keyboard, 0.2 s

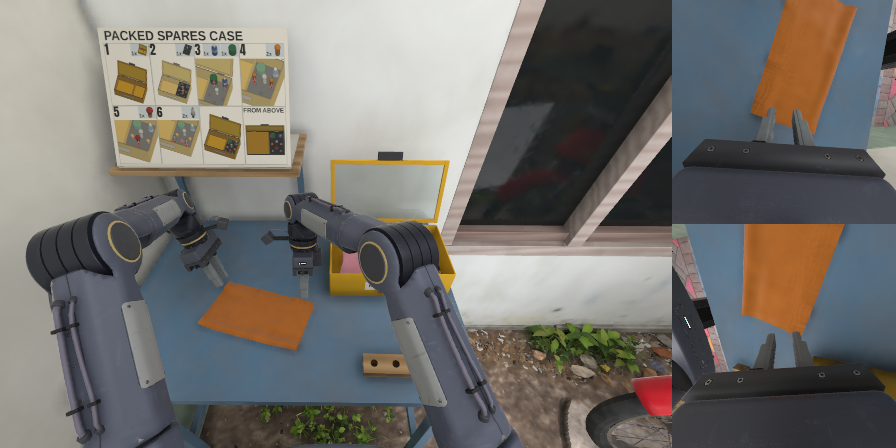R -82 619 440, -2 93 -36, -7 36 93, 24. L -311 618 477, 32 92 -23, -3 -23 -97, 23. Base. Head 0 41. Camera 696, 0 66 75, 100 0 0

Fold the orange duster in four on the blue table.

R> d1 r1 s1 i2 q6 j2 L> d9 r3 s17 q7 j2 z4
